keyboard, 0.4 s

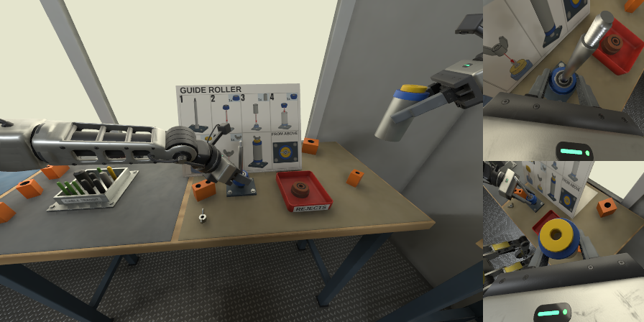R 345 112 356, -61 71 35, 50 0 87, 50. L -3 305 373, 57 71 41, 57 1 -82, 50. Base. Head 0 34. Camera 1158, 0 56 83, 100 0 0

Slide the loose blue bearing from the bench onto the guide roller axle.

R> x10 L> f8 z24
